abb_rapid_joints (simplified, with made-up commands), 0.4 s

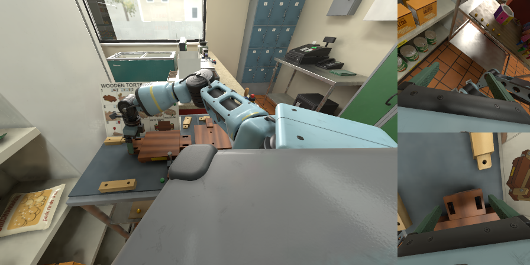R joints 119 49 -113 71 -78 61 -9, 622 -387 883, 17 11 -98, 48 -88 -1, 110. L joints 37 76 -97 132 -56 -30 -78, 188 209 716, 47 -57 -67, -63 -75 20, 110. Torso joints 428. Base. Head -66 40. Camera 136 -78 1347, 31 -70 -64, -92 -40 0
T_ROB_R: MoveAbsJ [119.4,48.6,-113.2,71.0,-77.6,61.3,-9.5], v10, fine, tool0;
T_ROB_R: g_MoveTo 110.0;
T_ROB_L: MoveAbsJ [36.8,75.5,-97.1,131.8,-55.9,-30.3,-78.2], v10, fine, tool0;
T_ROB_L: g_MoveTo 110.0;
Set_torso [428.3];
Set_base [0.0,0.0,0.0];
Set_head [-66.3,40.0];

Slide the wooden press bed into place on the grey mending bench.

T_ROB_R: MoveAbsJ [116.3,47.8,-113.2,69.4,-78.0,58.8,-10.2], v80, fine, tool0;
Set_base [0.1,0.0,0.0];
